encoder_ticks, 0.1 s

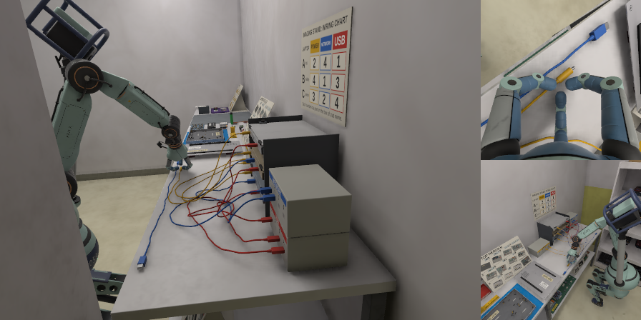R joints -29 6 117 36 36 -29, 363 315 19, 1 51 -86, 87 42 25, 16, tips 0 -16 132, 14 8 132, -14 8 132. Torso joints 48. Base. Camera 536 -974 448, 8 95 -31, 99 -10 -6
1720,2113,3375,2455,2456,1714,16,0,-16,132,14,8,132,-14,8,132,48,0,0,2048

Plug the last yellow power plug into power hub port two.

1712,2117,3378,2449,2445,1721,13,0,-16,131,12,7,131,-12,7,130,48,0,0,2048
